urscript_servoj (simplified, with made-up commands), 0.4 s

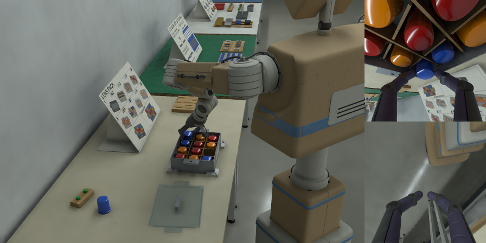R joints 90 54 -122 129 -63 -20 82, 249 -323 95, 0 1 -100, 21 98 1, 8, tips 0 -13 146, 0 12 146. L joints 81 15 -121 81 -41 -38 62, 527 174 72, 59 2 -81, -1 100 2, 37, tips 0 27 146, 0 -26 147. Torso joints 595. Base. Camera -811 945 933, 78 -43 -46, -50 -86 -4
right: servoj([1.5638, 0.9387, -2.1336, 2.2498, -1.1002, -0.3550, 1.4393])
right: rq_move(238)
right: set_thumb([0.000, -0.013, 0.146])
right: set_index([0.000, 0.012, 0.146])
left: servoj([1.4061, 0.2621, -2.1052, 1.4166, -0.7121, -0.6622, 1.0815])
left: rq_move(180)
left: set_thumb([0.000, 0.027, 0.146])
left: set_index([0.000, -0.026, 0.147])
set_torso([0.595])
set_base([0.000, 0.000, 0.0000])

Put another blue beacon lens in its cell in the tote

right: servoj([1.5648, 0.9387, -2.1331, 2.2500, -1.1010, -0.3538, 1.4401])
right: set_index([0.000, 0.012, 0.147])
left: servoj([1.3789, 0.2553, -2.1221, 1.3775, -0.6623, -0.6569, 1.0484])
left: rq_move(188)
left: set_thumb([0.000, 0.026, 0.145])
left: set_index([0.000, -0.023, 0.147])
set_base([0.000, 0.000, -0.0001])
